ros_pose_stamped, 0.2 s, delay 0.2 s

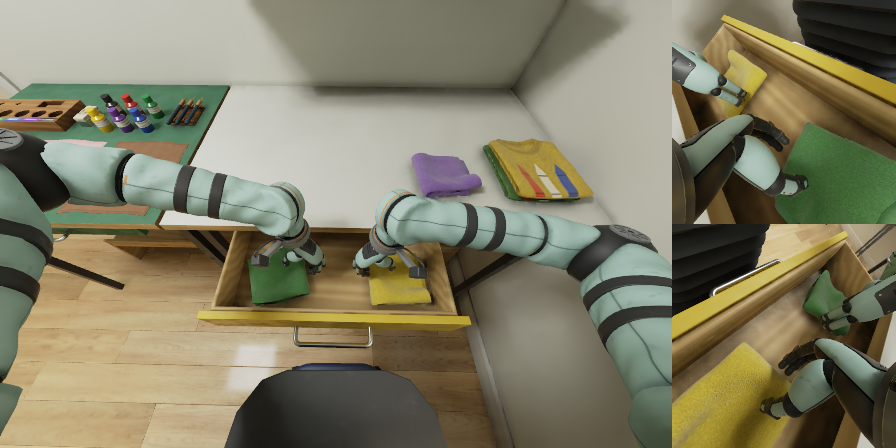R 408 -98 728, 0 -44 -90, 0 90 -44, 45, tips 12 11 105, 18 68 105, 4 68 105. L 417 86 726, 0 43 -90, 10 90 43, 46, tips 13 -10 104, 18 -68 105, 3 -68 105. Base. Head 0 41. Camera 219 0 1225, 54 0 -84, 0 -100 0
right_pose: {position: {x: 0.4081, y: -0.0982, z: 0.7283}, orientation: {x: 0.001, y: 0.975, z: -0.224, w: 0.001}}
right_gripper: {position: 0.0448}
right_thumb: {thumb_x: 0.0124, thumb_y: 0.0107, thumb_z: 0.1047}
right_index: {index_x: 0.0181, index_y: 0.0681, index_z: 0.1054}
right_middle: {middle_x: 0.0037, middle_y: 0.0681, middle_z: 0.1053}
left_pose: {position: {x: 0.4170, y: 0.0861, z: 0.7264}, orientation: {x: -0.049, y: -0.974, z: -0.219, w: 0.012}}
left_gripper: {position: 0.0459}
left_thumb: {thumb_x: 0.0128, thumb_y: -0.0098, thumb_z: 0.1039}
left_index: {index_x: 0.0178, index_y: -0.0681, index_z: 0.1049}
left_middle: {middle_x: 0.0031, middle_y: -0.0685, middle_z: 0.1051}
base: {forward: 0.0000, left: 0.0000, turn_left: 0.000}
head: {pan: 0.001, tilt: 0.722}

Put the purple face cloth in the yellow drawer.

right_pose: {position: {x: 0.4078, y: -0.0969, z: 0.7346}, orientation: {x: 0.001, y: 0.974, z: -0.225, w: 0.000}}
right_thumb: {thumb_x: 0.0125, thumb_y: 0.0101, thumb_z: 0.1048}
right_index: {index_x: 0.0181, index_y: 0.0682, index_z: 0.1054}
right_middle: {middle_x: 0.0036, middle_y: 0.0688, middle_z: 0.1053}
left_pose: {position: {x: 0.4169, y: 0.0846, z: 0.7330}, orientation: {x: -0.049, y: -0.974, z: -0.219, w: 0.012}}
left_thumb: {thumb_x: 0.0128, thumb_y: -0.0097, thumb_z: 0.1040}
left_index: {index_x: 0.0181, index_y: -0.0684, index_z: 0.1048}
left_middle: {middle_x: 0.0033, middle_y: -0.0689, middle_z: 0.1049}
base: {forward: 0.0001, left: 0.0000, turn_left: 0.000}
head: {pan: 0.000, tilt: 0.722}
